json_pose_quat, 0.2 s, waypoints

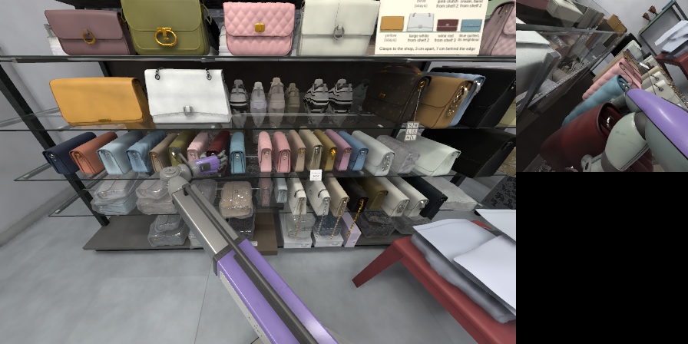R 746 334 747, 99 -9 -9, -9 -100 4, 57, tips 15 7 122, 21 80 123, 4 76 123, -13 77 119, -28 83 106. Base. Head -2 33. Camera 45 169 1102, 84 -3 -55, -3 -100 0
{"arm": {"position": [0.746, 0.334, 0.747], "rotation": [0.044, 0.738, -0.021, 0.673], "gripper": 0.057, "thumb": [0.015, 0.007, 0.122], "index": [0.021, 0.080, 0.123], "middle": [0.004, 0.076, 0.123], "ring": [-0.013, 0.077, 0.119], "little": [-0.028, 0.083, 0.106]}, "base": [0.000, 0.000, 0.000], "head": [-0.031, 0.580]}

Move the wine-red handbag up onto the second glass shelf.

{"arm": {"position": [0.743, 0.334, 0.754], "gripper": 0.038, "thumb": [0.018, 0.050, 0.110], "index": [0.020, 0.056, 0.119], "middle": [0.004, 0.064, 0.120], "ring": [-0.012, 0.070, 0.119], "little": [-0.028, 0.074, 0.107]}, "base": [0.000, -0.001, 0.000], "head": [-0.032, 0.580]}
